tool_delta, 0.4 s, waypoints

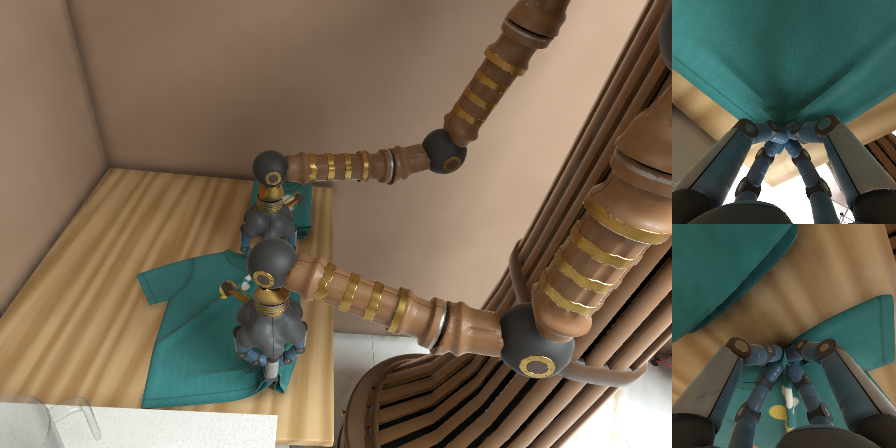R -84 813 817, 0 100 0, 15 0 -99, 11, tips 0 -16 175, 15 0 174, 0 14 174, -15 -1 174. L -42 783 497, 0 100 0, -18 0 98, 5, tips 0 13 174, 5 1 169, 3 -11 173, -12 -1 174. Camera 827, 7 63 77, 99 -12 0

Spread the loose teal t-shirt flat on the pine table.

R498500496501501500489t500506497i491500496m500491495r509501496 L502500498500501500495t500481487i481499486m497526481r528500480
